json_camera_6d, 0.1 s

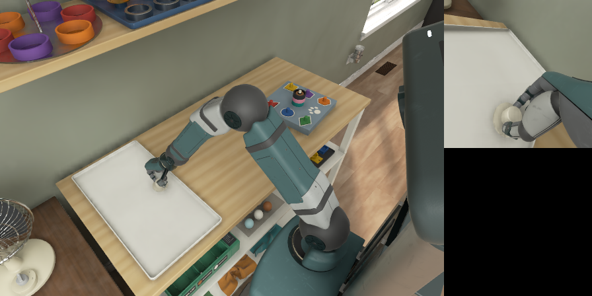R -234 123 1093, 1 69 72, -82 -41 40, 16, tips 15 23 124, 15 65 125, 6 44 72. Base. Camera 898, -2 -69 -72
{"arm": {"position": [-0.234, 0.123, 1.093], "rotation": [-0.573, 0.595, -0.564, -0.820, -0.407, 0.403], "gripper": 0.016, "thumb": [0.015, 0.023, 0.124], "index": [0.015, 0.065, 0.125], "middle": [0.006, 0.044, 0.072]}, "base": [0.000, 0.000, 0.000]}

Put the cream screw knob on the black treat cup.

{"arm": {"position": [-0.229, 0.114, 1.089], "rotation": [-0.580, 0.592, -0.560, -0.815, -0.412, 0.408], "gripper": 0.001, "thumb": [0.016, 0.032, 0.123], "index": [0.016, 0.056, 0.123], "middle": [0.006, 0.044, 0.069]}, "base": [0.000, 0.000, 0.000]}
